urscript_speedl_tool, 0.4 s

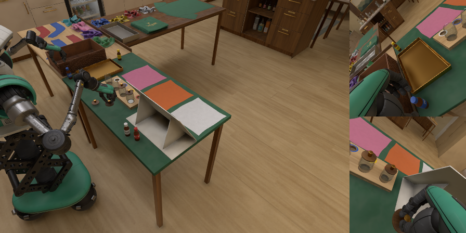R -356 813 975, 0 100 -2, 86 1 52, 4, tips 16 34 124, 24 51 126, 6 56 126, -11 43 56, -22 42 51. L -776 800 1373, -1 100 1, -75 0 -67, 41, tips 15 -19 124, 21 -75 125, 4 -75 125, -12 -76 122, -27 -78 110. Base. Camera 1792, 1 69 72, 100 -2 0

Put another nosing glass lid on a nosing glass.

speedl(in_tool([0.211, -0.019, -0.003, -0.01, 0.01, -0.32]), a=5) # right
rq_move(255) # right
set_thumb([0.000, 0.000, 0.000]) # right
set_index([0.000, 0.000, 0.000]) # right
set_middle([0.000, 0.000, 0.000]) # right
set_ring([0.000, 0.000, 0.000]) # right
set_little([0.000, 0.000, 0.000]) # right
speedl(in_tool([0.000, 0.000, 0.000, 0.00, 0.00, 0.00]), a=5) # left
rq_move(144) # left
set_thumb([0.000, 0.000, 0.000]) # left
set_index([0.000, 0.000, 0.000]) # left
set_middle([0.000, 0.000, 0.000]) # left
set_ring([0.000, 0.000, 0.000]) # left
set_little([0.000, 0.000, 0.000]) # left
set_base([0.000, 0.000, 0.000])
